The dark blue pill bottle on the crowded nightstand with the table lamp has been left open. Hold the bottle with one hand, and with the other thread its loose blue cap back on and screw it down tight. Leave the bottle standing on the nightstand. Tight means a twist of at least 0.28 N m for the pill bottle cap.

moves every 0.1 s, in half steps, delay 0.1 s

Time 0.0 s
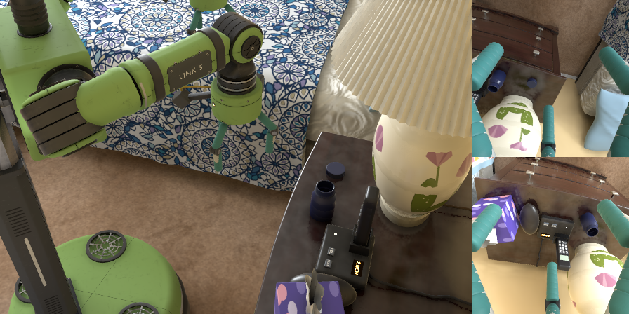C542 R500663431500600500455500589102e443613392 L486660523500600500455500589102e437615572

hold
R500506500 L500506500
R500518500e500518500 L500518500e500518500
R500536500e500536500 L500538500e500536500
R500554500e500552500 L500554500e500552502
R500564500e502558498 L500564500e503558504
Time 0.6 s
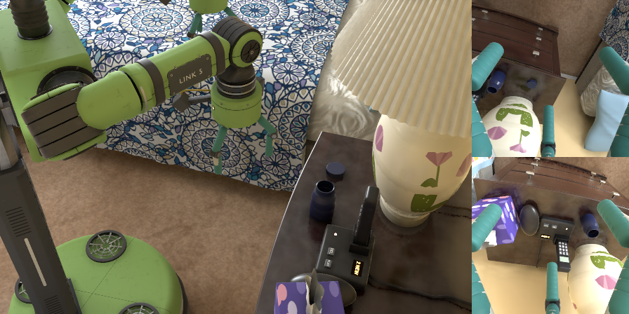C542 R500665431500600500455500589102e443615392 L485663523500600500455500589102e437617572

R500560500e502556498 L500560500e500556502
R500556500e500554500 L500556500e500554500
R500550500e500552502 L500550500e500552498
R500540500e499548504 L500540500e497550496
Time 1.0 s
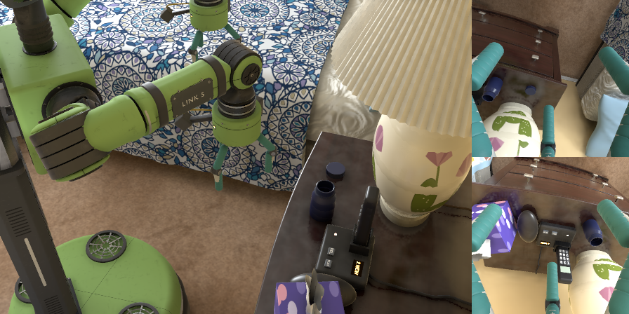C542 R500676431500600500455500589102e443625392 L485673523500600500455500589102e437626572

R500524500 L500524500
hold
hold
hold
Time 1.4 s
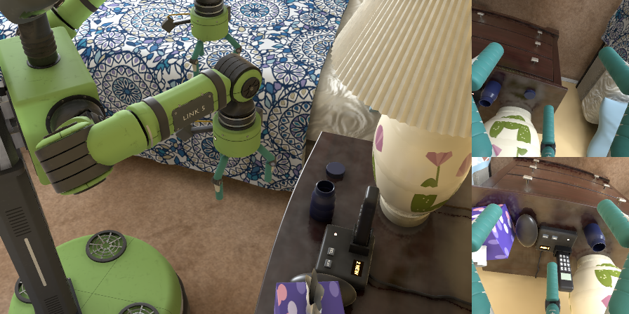C542 R501681431500600500455500589102e443631392 L486678523500600500455500589102e437633572

hold
hold
R500502500
R499506496502496500500
R500516488504492501500
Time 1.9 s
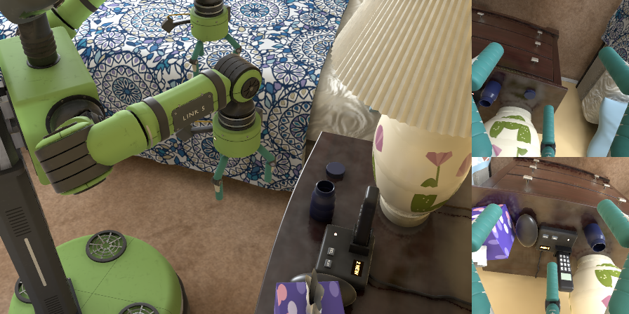C542 R500681431500600500455500589102e443631392 L486678523500600500455500589102e437633572

R500530480506484501500e504540475
R502546475507474503500e508558466
R504560477509464503500e515576461
R505572483511454504500e524592461
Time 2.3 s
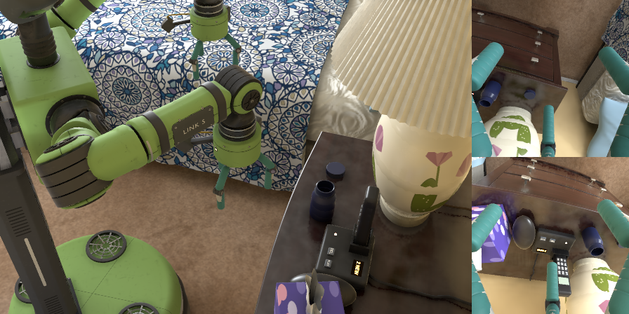C542 R501685429499600503448497585102e443637389 L485678523500600500455500589102e437633572

R510582496511446504500e533600466
R512588512511436502500e544606476
R518590531508428501500e557606488
R521584549506420497500e567604500
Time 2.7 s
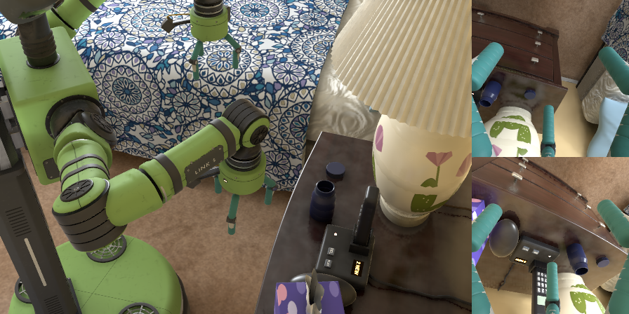C542 R502698427495599509425490566102e448653383 L485678523500600500455500589102e437633572

R523574563501416494500e578592515
R527560570499414492500e582576526
R527548574494418491500
R525536573494424489500
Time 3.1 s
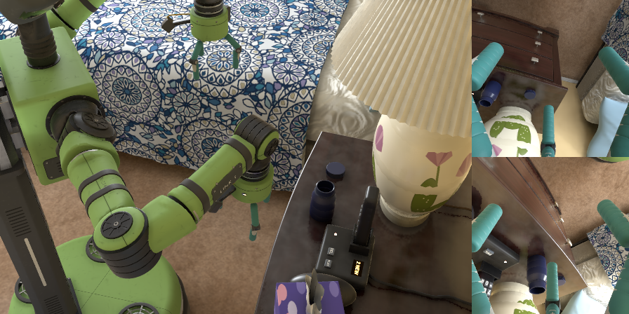C542 R506712438493599508402492517102e464671386 L485678523500600500455500589102e437633572

R522524567492434487500e564532540 Le500500500
R520514555492446487500e553518535
R516506542492458491500e541508527
R508502525495474495500
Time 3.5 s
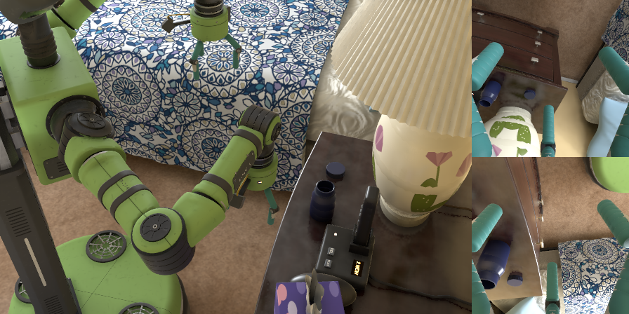C542 R510716448497600502401498483102e472675391 L486678523500600500455500589102e437633572

R504502513497486496500
R501500504
hold
hold
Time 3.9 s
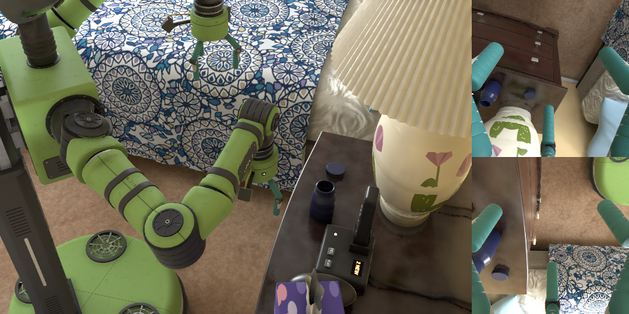C542 R511717451500600500404500471102e475676394 L485678523500600500455500589102e437633572

R513502504500500500489 L505508493495498497495
R528504509500500500486 L512518486493496495490
R552508517 L521536472486494490500
R571510522 L532552462479492485496
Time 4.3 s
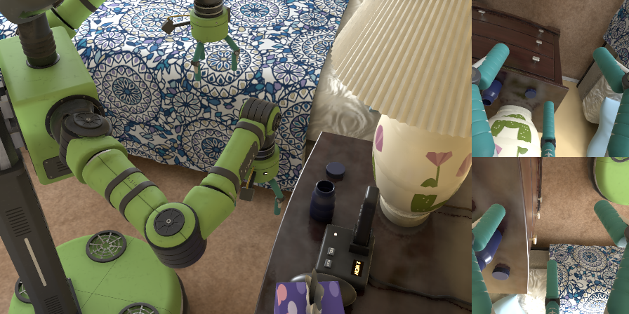C542 R513717452500600500404500471088e478677396 L486680521502600498454503589092e438634572

R584512526 L540568448472488479500
R584512526 L548580439467486475495
R569510522 L551586432463484472500
R549508516e523500528 L552590428461484472496
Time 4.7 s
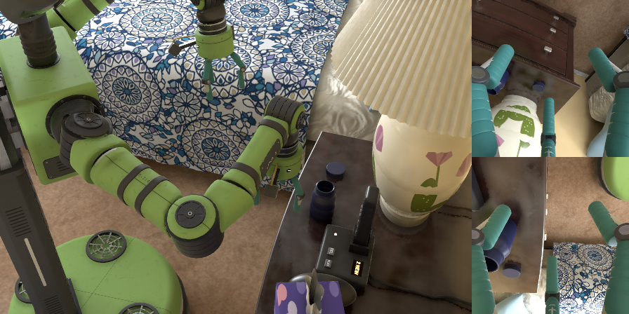C542 R525718456499600500404499471088e484679402 L492690514512598485450519584082e439639575

R528504507e513496516 L552590428460484470500
L552588428460484470500
L551582432460484470500e518550501
L550574436460484470500e518550499
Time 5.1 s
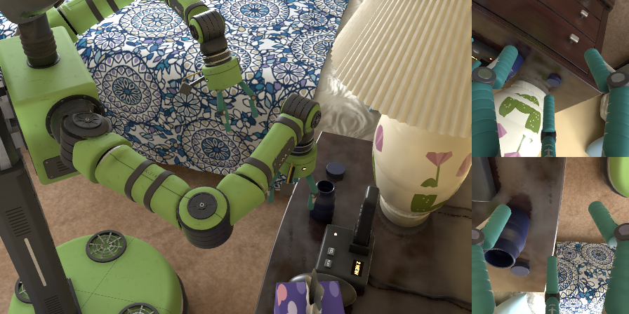C542 R531719458500600499404500471088e487680407 L502705503530589467448545573078e443649578

L546560447462484470500
L539546457463486472500
R500500502 L531530470465488474500
L525518479468490477500
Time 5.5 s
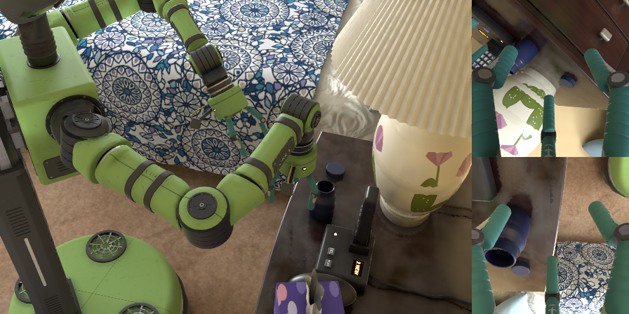C542 R531719458500600500404500471088e487679406 L510716493548574453451567555078e446657577

L518508489475490482500
L513502494481492487500
hold
L504500499
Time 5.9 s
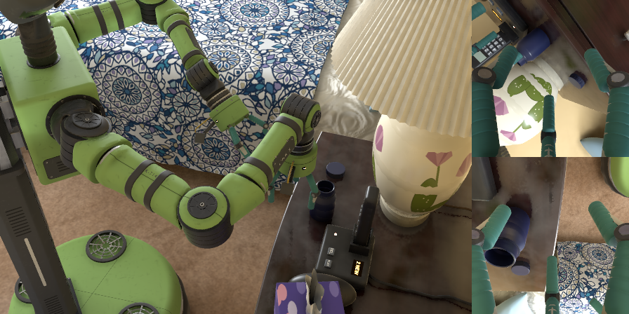C542 R531719458500600500404500471088e487679407 L514718490559559445457581540078e446669581

hold
hold
R511510504
R524520508
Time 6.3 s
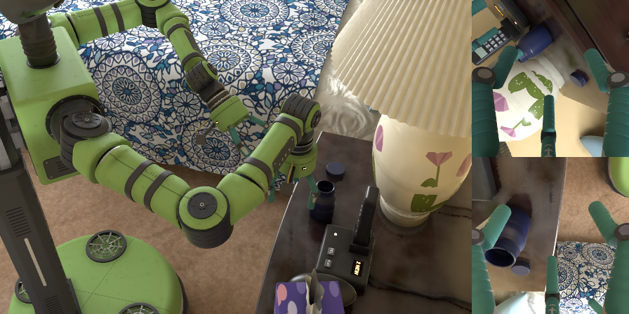C542 R531719458500600500404500471088e487680407 L514718490560558445457581539078e446670581

R541534515
R554540519502502500500
R560536520
R560528520
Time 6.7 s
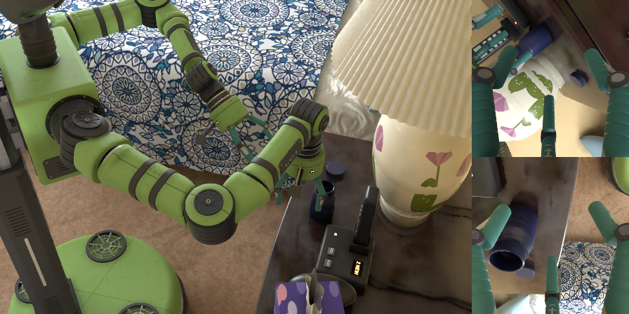C542 R537724460500600500404500471088e490681411 L514718490560558445457581539078e446670581

R558518516500500500500
R554512517
R543506513
R528504509
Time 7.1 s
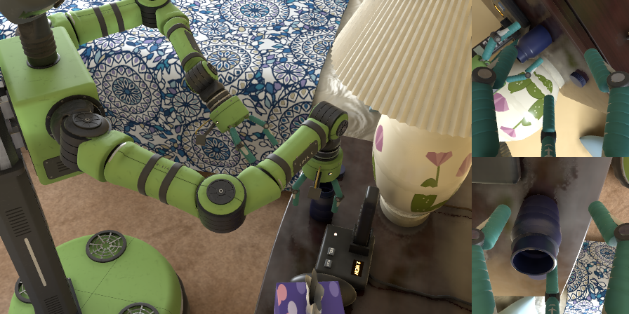C542 R547728463499600501404499472088e494683419 L514718490560558445457581539078e446670581

R515500503
hold
hold
hold
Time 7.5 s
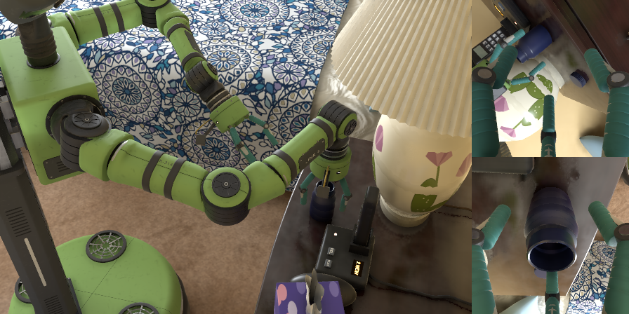C542 R551728464500600501404500472088e496683422 L514718490560558445457581539078e446670581

R500500500500500500460
R500500500500500500460
R500500500500500500460
R500500500500500500460
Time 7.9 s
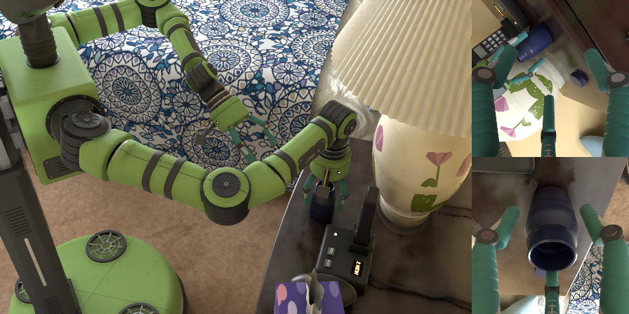C542 R551728464500600501404500472060e496683422 L514718490560558445457581539078e446669581

R500502500500500500460
R500502500500500500490
R500500500500500500490
R498498500500500500490
R492494501
R478490504
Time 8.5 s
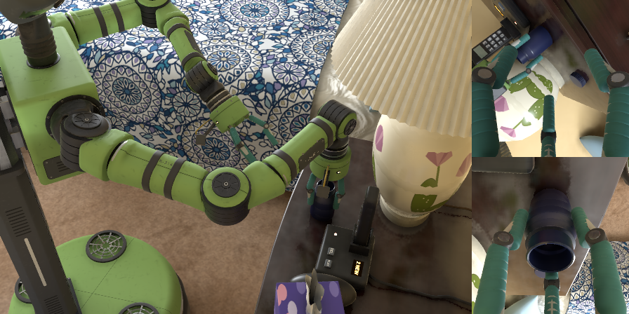C542 R551728464500600500404500472053e496683422 L514718490560558445457581539078e446670581

R465488506
R455494508
R453500508
R463508507
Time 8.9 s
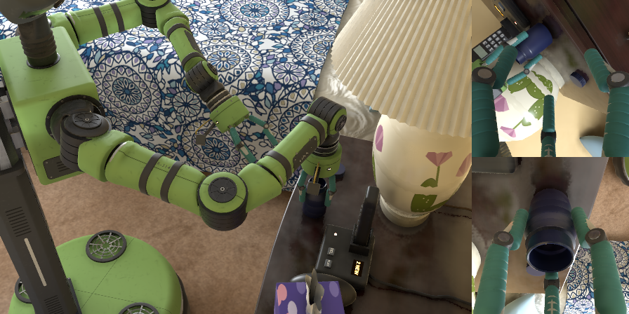C542 R545727465500600500404500472053e494683419 L514718490560558445457581539078e446669581

R477510506
hold
R496504501
hold
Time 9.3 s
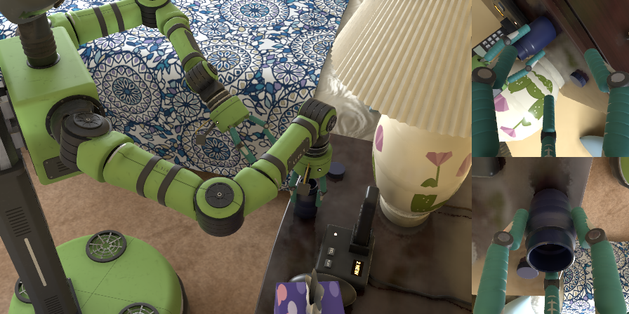C542 R541728466500600500404500472053e493684417 L514718490560558445457581539078e446669581

R500502500
hold
hold
R500502500500500500535
hold
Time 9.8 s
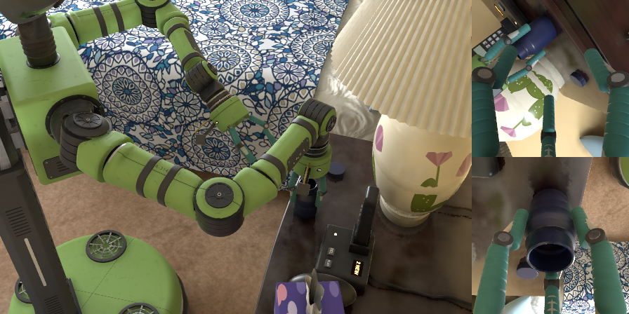C542 R541728466500600500404500472053e493684417 L514718490560558445457581539078e446669581

hold
hold
R500498502
R504498510
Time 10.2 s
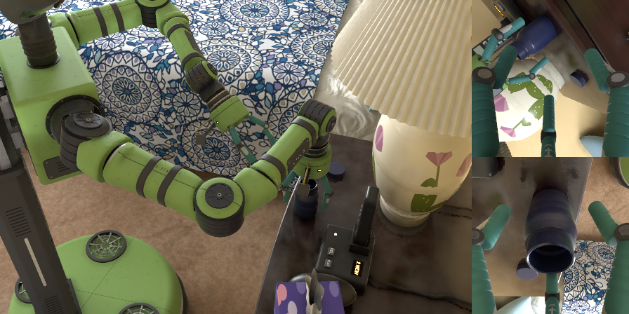C542 R541728466500600500404500472088e493684416 L514718490560558445457581539078e446670581

R505496519
R508496535
R513492549500500500488
R516484566 L504502497
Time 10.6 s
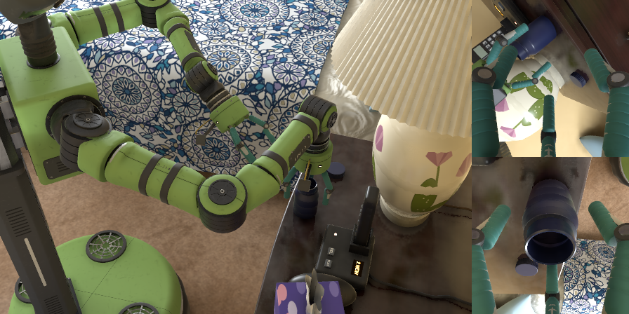C542 R542728470500600501404500472088e494684419 L514718490560558445457581539078e446670581

R520474580500500500485 L507506493
R528468589 L517516481
R536466589 L529526468
R548478579 L539534459
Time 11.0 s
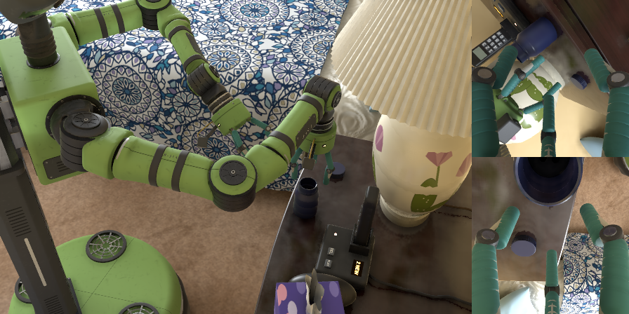C542 R545723483499600501404500472072e499683431 L516720489560558445457581539078e447670580

R562494566 L543536454e524520439
R570514549500500498500 L537530457e521516444
R569526533 L529524467e516512454
R556532519 L517516479
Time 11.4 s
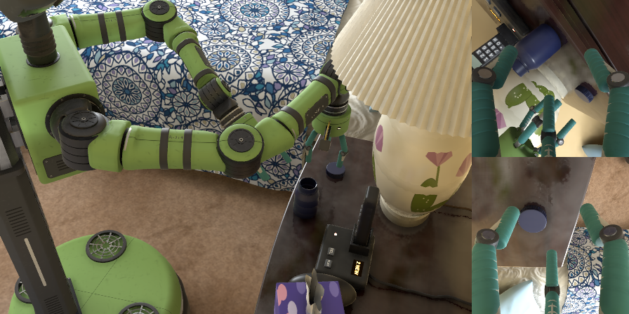C542 R555723494499600500404499472072e502679449 L522725481560558445457581539078e451673570

R544526508
hold
R512508500
R504502499
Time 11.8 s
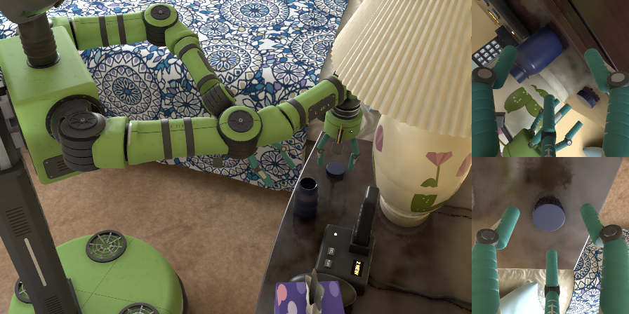C542 R562727496500600500404500472072e502677462 L524727479560558445457581539078e452675567

hold
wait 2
R503512506 L513502492
R504524511 L527508483
R507542517 L545514470
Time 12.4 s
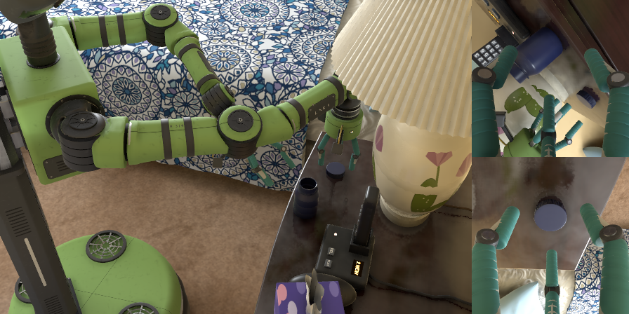C542 R562727496500600500404500472072e502677462 L524727479560558445457581539078e452675566

R507550517498500500500 L556516462
R504548511 L556512458
R501540506 L550508459
R500526502 L539504467
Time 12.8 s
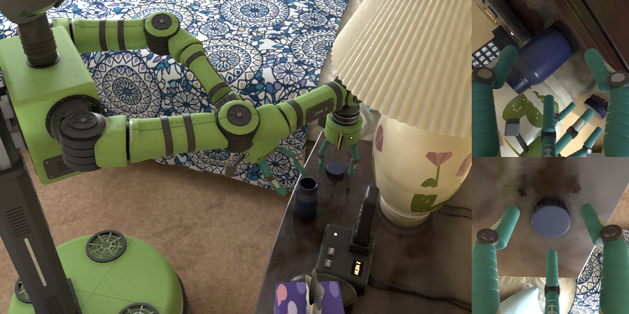C542 R563735499500600500404500472072e500679469 L533729474560558445457581539078e454675555

R500514500 L528504475
R500506502 L516502487
hold
hold
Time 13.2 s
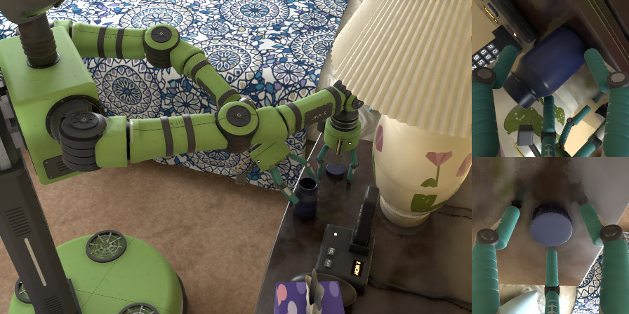C542 R563738499500600500404500472072e500681469 L538730469560558445457581540078e454679547

R500500500
hold
hold
R500500500500500500460 L500500500500500500460
R500500500500500500460 L500500500500500500460
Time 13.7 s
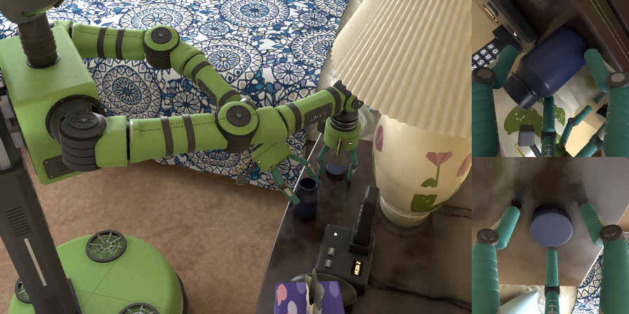C542 R563738499500600500404500472072e500681470 L538730469560558445457581539078e454679546

R500500500500500500460 L500500500500500500460
R500500500500500500460 L500500500500500500460
R500500500500500500490 L500500500500500500490
R500500500500500500490 L500500500500500500490
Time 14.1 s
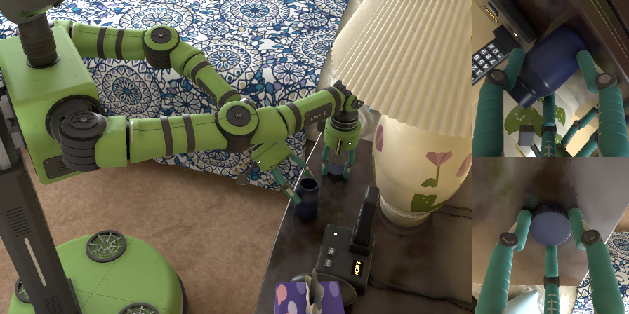C542 R563738499500600500404500472046e500681469 L538730469560558445457581539063e454679546

R500494498500500500490 L500500500500500500490
R499484496
R494466489
R486444476500498500500
R474426456500488500500e512484396
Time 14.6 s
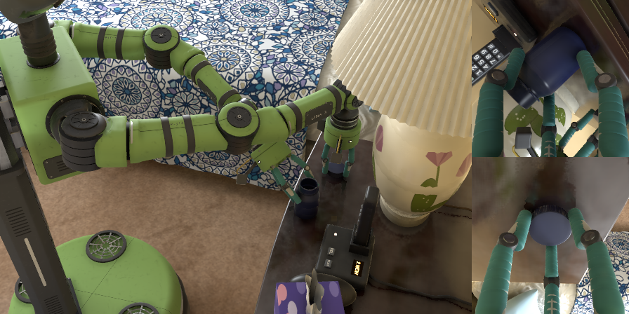C542 R563736498500600500404500472046e501680467 L538730469560558445457581539063e454679546

R464416435502474502500
R462418413500460502500
R471430395500454502500
R480444386500452502500
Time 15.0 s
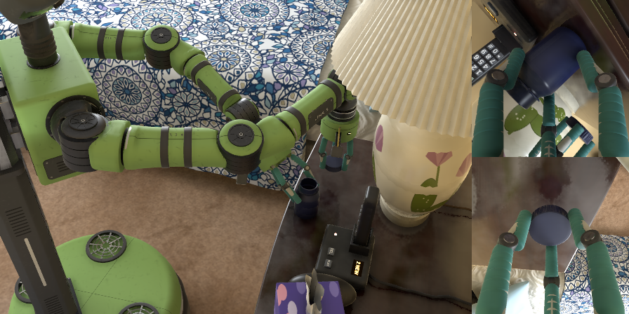C542 R559723489501600500408501460046e502678449 L538730469560558445457581539063e454679546

R486460385500450502500
R477472405498450502500
R464482433498450502500
R447490463498452500500
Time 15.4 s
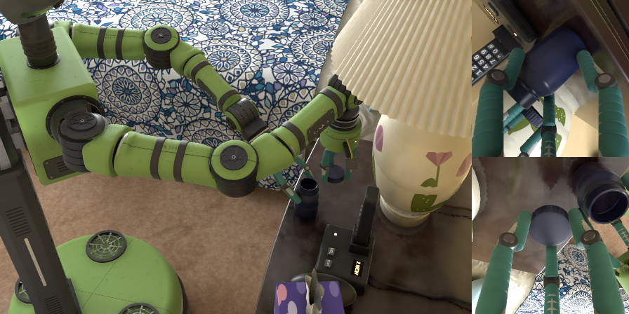C542 R555715471501600501423501436046e500676432 L538730469560558445457581539063e454679546

R434494485500452500500
R437496497500452500500
R445498501500450502500
R464498502500452502500
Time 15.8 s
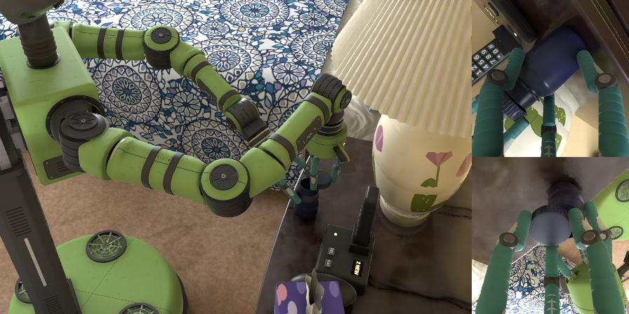C542 R546713466501600500445501417046e496677421 L538730469560558445457581540063e454679546

R480500502500452502500
R492500501500462502500
R498500500500476502500
hold
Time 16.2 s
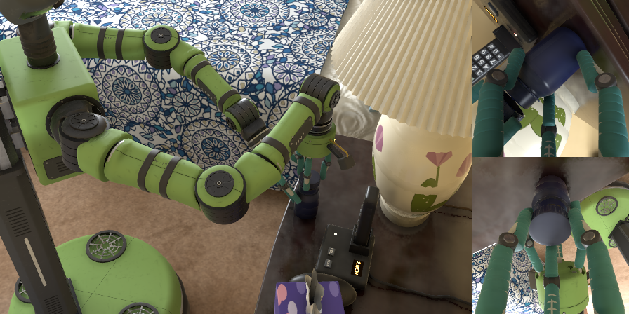C542 R541713466500600500471500404046e494677418 L538730469560558445457581539063e454679546

hold
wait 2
R500502500
R502504500
R502512498
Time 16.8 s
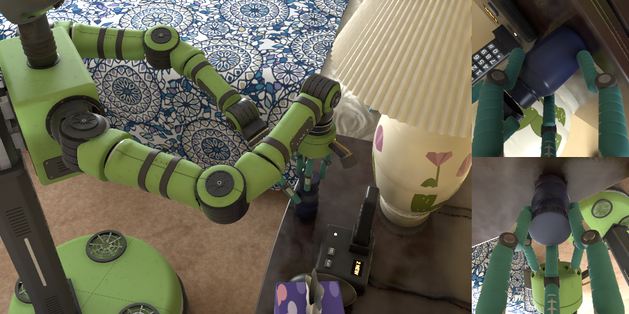C542 R541713466500600500474500404046e495677418 L538730469560558445457581539063e454679546

R502518498
R500522498
R500522500
R500520500
